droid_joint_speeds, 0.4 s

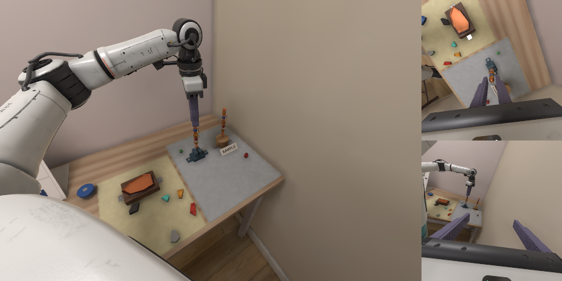R joints -5 71 82 120 -49 94 -16, 279 -335 488, 67 66 -34, 74 -62 26, 128. L joints 94 48 -80 83 -89 103 167, 522 301 194, 0 0 -100, 75 66 0, 22. Torso joints 344. Base. Head 28 43. Camera 144 39 517, 65 34 -68, 46 -89 0

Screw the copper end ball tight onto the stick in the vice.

[0.00, 0.00, 0.00, 0.00, 0.00, 0.00, 0.00, 0.00, 0.00, 0.00, 0.00, 0.02, 0.00, 0.00, 0.01, 0.93, 0.000, 0.000, 0.000, 0.000, 0.00, 0.00]
